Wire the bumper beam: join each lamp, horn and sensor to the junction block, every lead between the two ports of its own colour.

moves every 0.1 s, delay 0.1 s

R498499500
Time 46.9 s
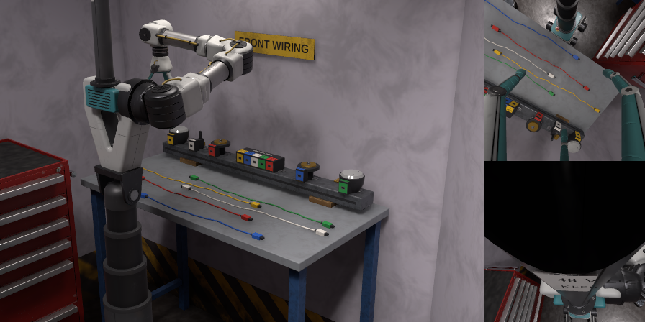C519 R426645811500600500423500563175t500404700i583548700m417548700e497588755

Rt500506500i495497500m505497500
Rt500512500i490494500m510494500
Rt500512500i490494500m510494500
Rt500511500i491495500m509495500
Rt500511500i490495500m510495500
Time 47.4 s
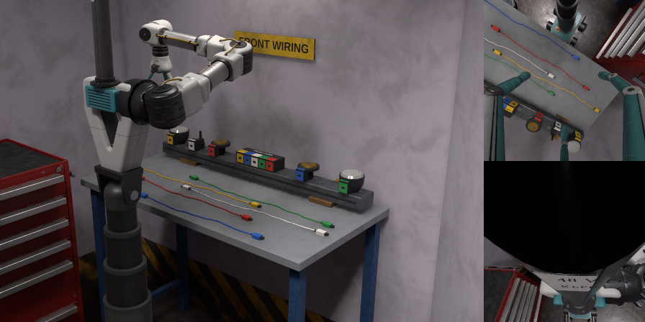C519 R426645811500600500423500563150t500419700i571541700m429541700e496588755

Rt500511500i491495500m509495500
Rt500511500i491495500m509495500
Rt500511500i491494500m509494500
Rt500511500i491494500m509494500
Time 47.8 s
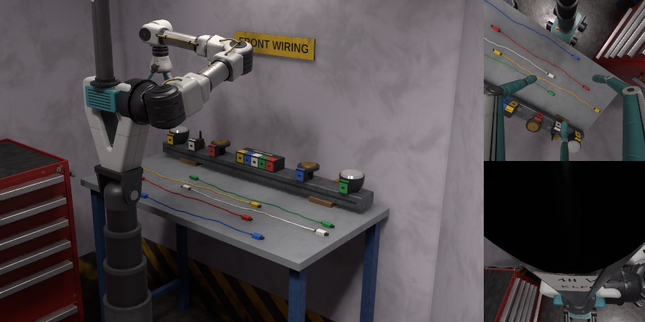C519 R426645811500600500423500563121t500434700i559534700m441534700e496588755

Rt500511500i490494500m510494500
R498498499t500511500i490495500m510495500
R497498499t500511500i490495500m510495500
Rt500512500i490494500m510494500
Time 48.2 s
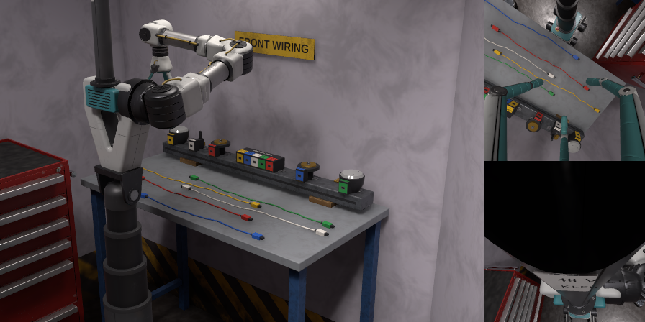C519 R426645811500600500423500563095t500447700i547527700m453527700e496588755

Rt500512500i490494500m510494500
Rt500512500i490494500m510494500
Rt500512500i489494500m511494500
Rt500513500i489494500m511494500
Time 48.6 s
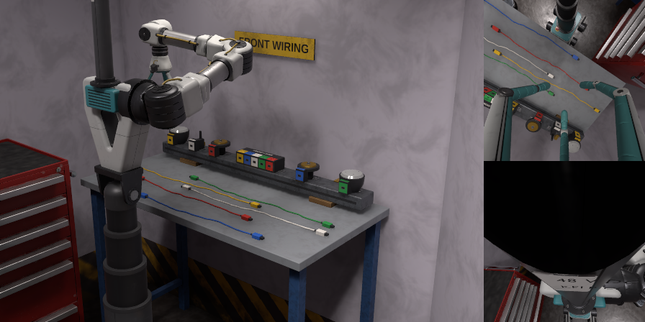C519 R426645811500600500423500563065t500463700i535520700m465520700e496588755

Rt500506500i490494500m510494500
Rt500504500i495497500m505497500
Rt500503499i498498499m502498499
R498498500t500509498i492495498m508495498
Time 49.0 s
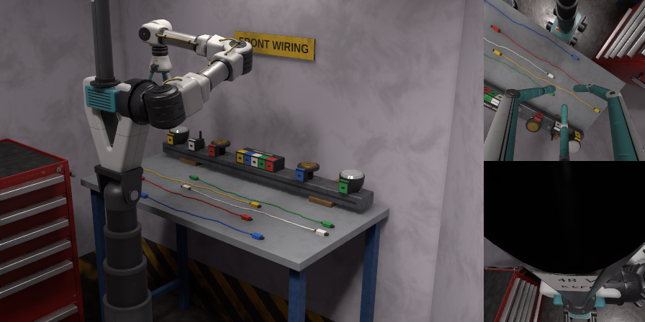C519 R426645811500600500423500563041t500474700i524514700m476514700e496587755

R498494500t500501500i499499500m501499500e500503502
R498486500t500497501e499501503
R498477500t500496501i503502501m497502501e498498504
R498471500e498493504
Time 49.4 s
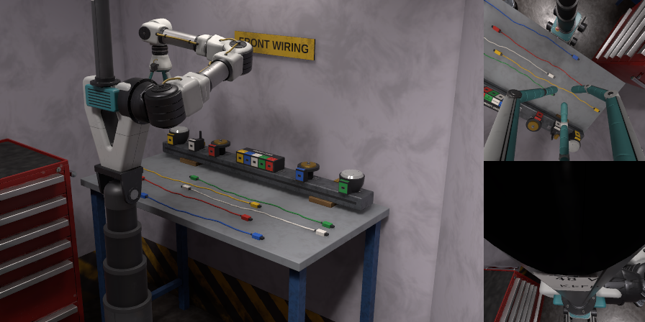C519 R426642811499600500422500563038t500474700i522513700m478513700e496587755

R498469500e498488503
R498470500e498485503
R499472500e499483502
R499472500e499483502
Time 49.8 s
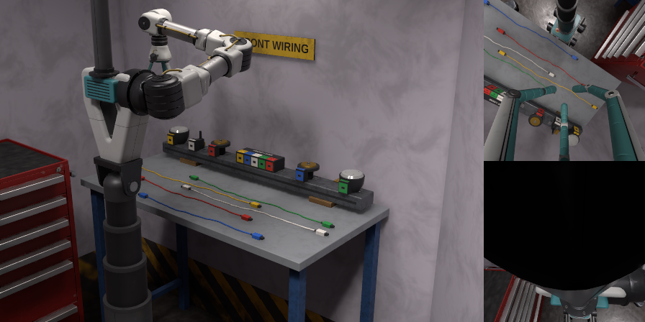C519 R425634811499600500422500563038t500474700i522513700m478513700e495583756

R499472500e499482502
R498472500e499482502
R498473499e499483502
R498478499e499486503
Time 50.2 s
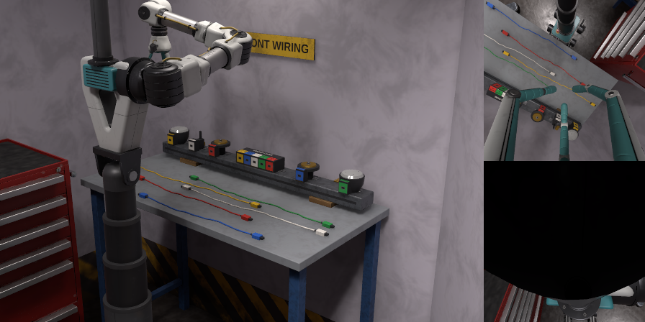C519 R426625811499600500423500563038t500474700i522513700m478513700e495577757

Re498494503
R498493500
hold
hold
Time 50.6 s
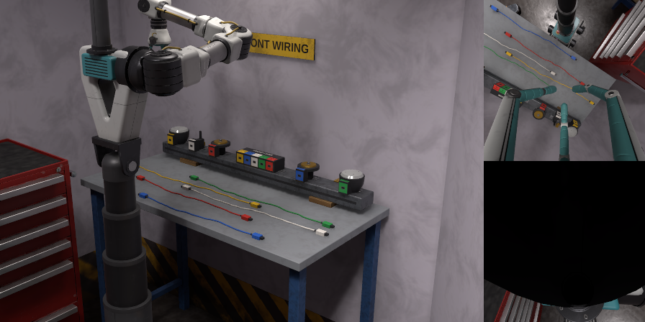C519 R426621811499600500423500563038t500474700i522513700m478513700e495576757

hold
B500501500
B500507502
B499519506
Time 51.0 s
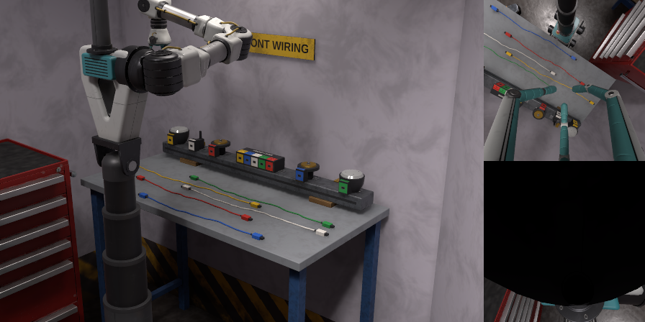C519 R425620812499600500422499563038t500474700i522513700m478513700e494576758

B498534511
B497547516
B496558519
B495564521
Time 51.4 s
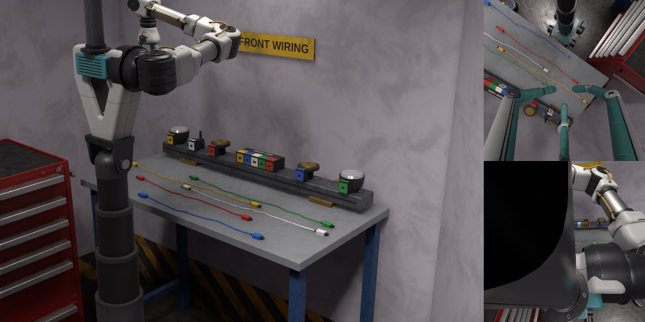C519 R403621824499600500419499559038t500474700i522513700m478513700e475576773

B495566521
B495564522
B495560520
B496552518
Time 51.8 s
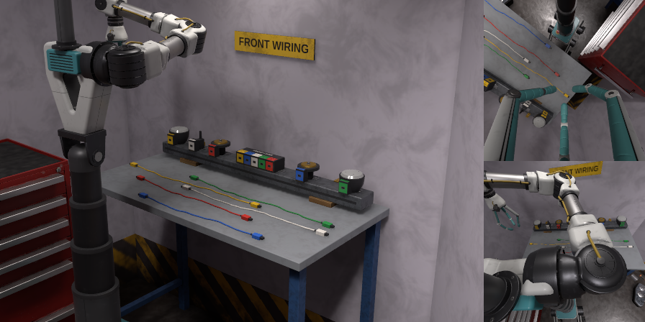C519 R372621840500600500416500554038t500474700i522513700m478513700e450576791

B497542514
B498530511
B499516506
hold
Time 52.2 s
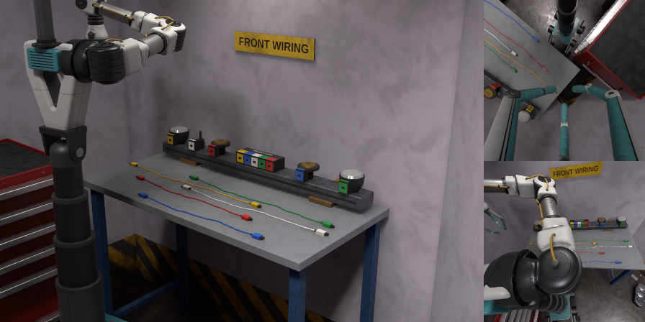C519 R360621845500600500415500552039t500474700i522513700m478513700e438576800

hold
hold
hold
hold
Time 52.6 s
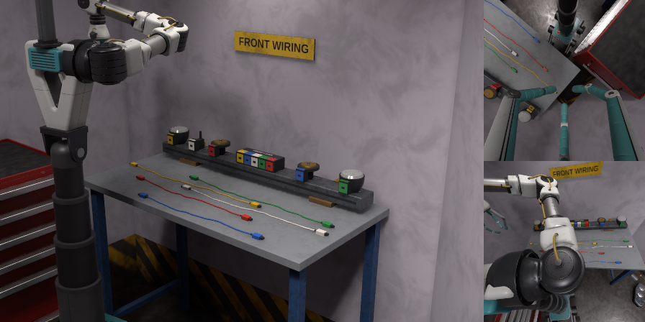C519 R363620843499600500415499552039t500474700i522513700m478513700e439576799

R495500501 B500500500
R498500501
R504501501
R512503504501502499500
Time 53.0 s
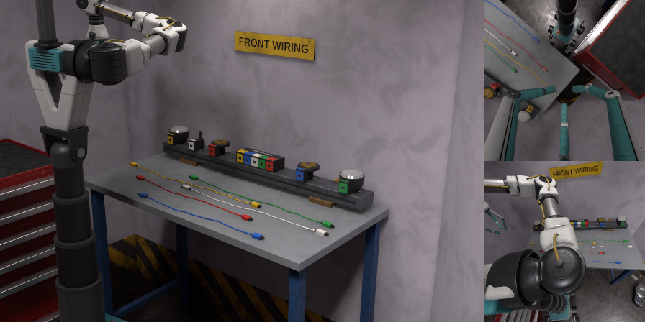C519 R363621844500600500415500552039t500474700i522513700m478513700e438576800

R520508508501503499500
R530512511502504498500e520503491
R541516514502505497500e525502488
R552520515502506496500e532501483
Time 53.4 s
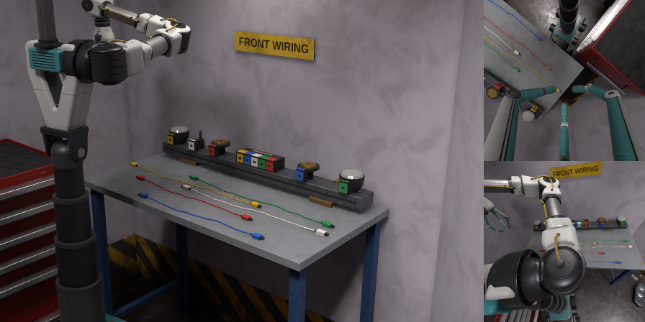C519 R373625848502600502417501556039t500474700i522513700m478513700e443577797

R564524516502507495500e537504479
R575528515502508495500e541506475
R586533513502509494500e546506469
R596537508502509493500e549509464
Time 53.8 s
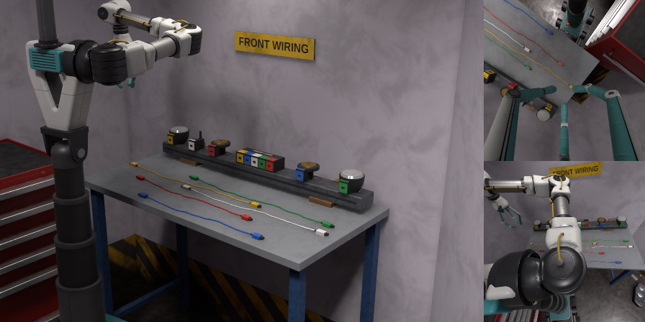C519 R397634853507600503422504563039t500474700i522513700m478513700e456578790

R606540502502510492500e552508457
R613543493501510491500e552511452
R619546484500510491500e551511447
R623547473498509490500e549510442
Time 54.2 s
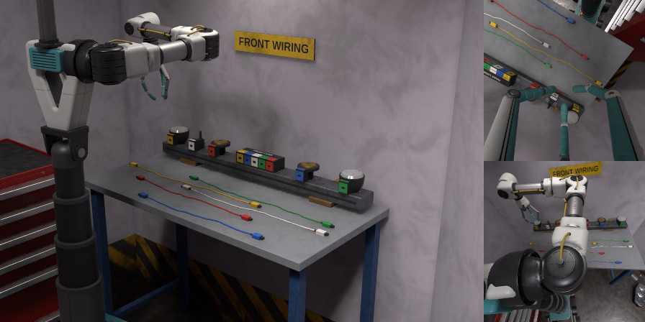C519 R428646852515599503429509570039t500474700i522513700m478513700e472581776

R626549461497509490500e548510435
R626551448496509490500e545510430
R624550437496512492500e541511426
R621547431498520495500e536509423
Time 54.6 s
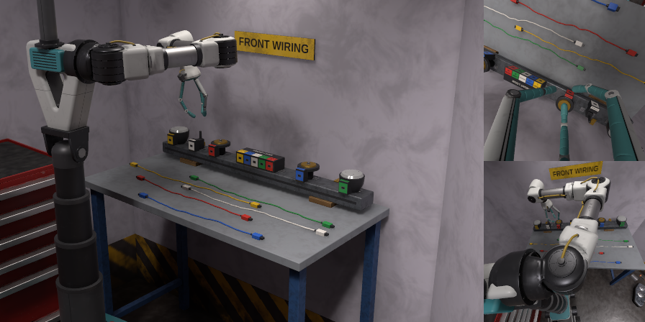C519 R474664835525597496440519577039t500474700i522513700m478513700e486584755

R618542426501529497500
R615537421504536499500e524509419
R609534414505539499500e519508418
R603531407505539498500e512505418
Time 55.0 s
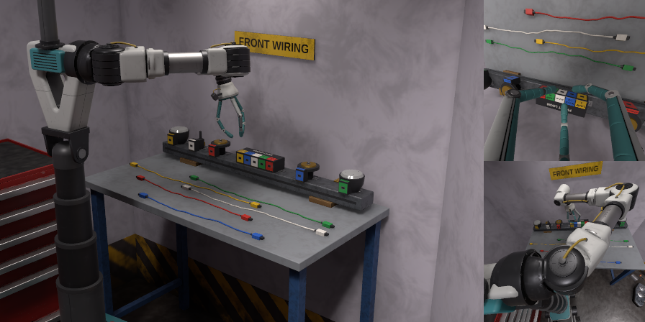C519 R506674814524597491467517593039t500474700i522513700m478513700e495587730

R594531401505538498500e507506421
R585528397505536497500e502506423
R575526396504535497500e498504429
R564523396504532496500e495503434
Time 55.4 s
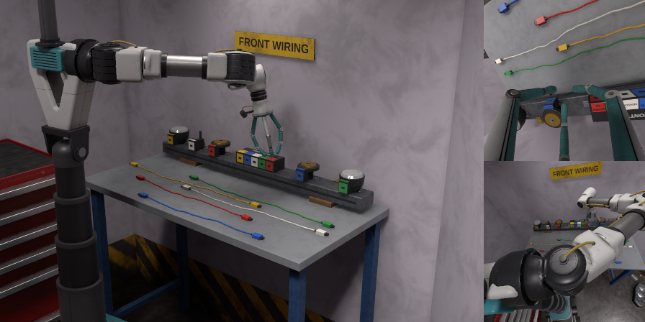C519 R536686778521597486511512599039t500474700i522513700m478513700e496588705

R555520400503530496500
R545516405503527496500
R537514412502524496500
R529511421501521496500
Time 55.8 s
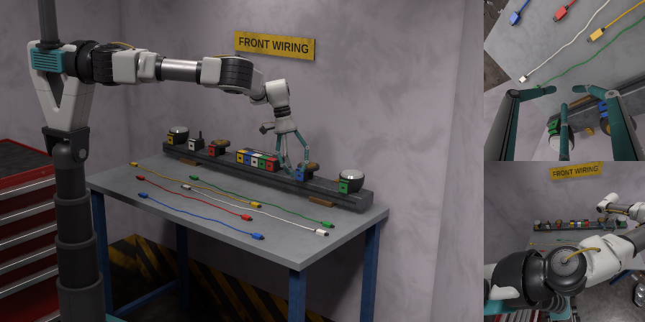C519 R551691748520597484539507592039t500474700i522513700m478513700e493589687

R522509432501517497500
R516507444501514498500
R510505457501510498500
R505503471500507498500
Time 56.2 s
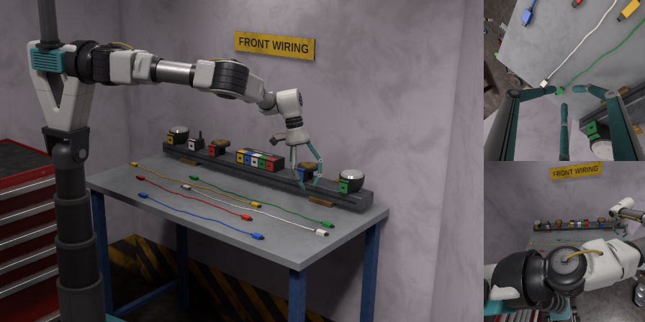C519 R557694731520596482553505585039t500474700i522513700m478513700e490590676

R502501484
hold
hold
hold
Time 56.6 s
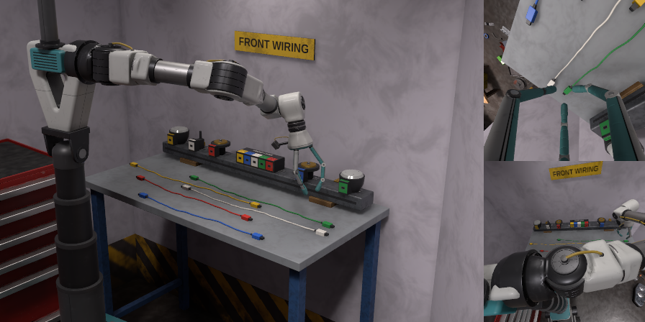C519 R557694728520596481555505584039t500474700i522513700m478513700e489590674

hold
hold
hold
R498497500
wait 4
